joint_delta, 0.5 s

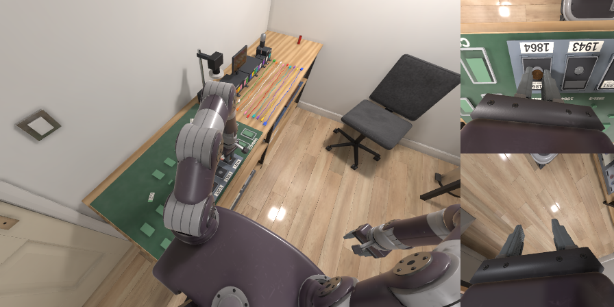R joints 27 27 46 99 2 8 -1, 336 -327 880, 0 0 -100, 46 89 0, 57. L joints 18 49 27 88 -1 17 62, 437 310 851, 0 0 -100, -98 19 0, 22. Torso joints 789. Base. Head 31 56. Camera 3 37 1653, 47 29 -83, 52 -85 0

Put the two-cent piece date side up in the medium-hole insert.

L501514503491510491480498 B500500500
